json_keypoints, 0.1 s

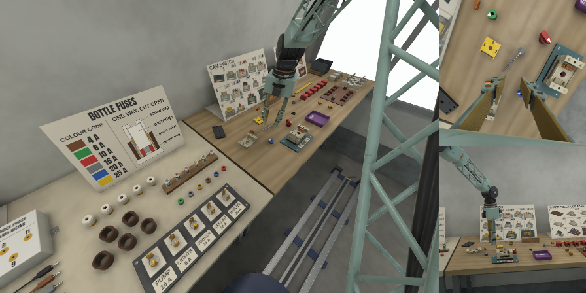R 779 223 90, 0 -2 -100, -17 -98 2, 43. Base. Camera 55 238 602, 65 24 -72, 35 -94 0
{"arm": {"points": [778.4, 225.0, 210.1, 784.0, 254.1, 89.6, 773.0, 191.7, 90.7]}, "base": [0.0, 0.0, 0.000]}

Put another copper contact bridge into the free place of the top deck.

{"arm": {"points": [772.2, 267.0, 199.2, 775.0, 298.8, 79.3, 769.2, 235.7, 79.2]}, "base": [0.2, 0.1, 0.000]}
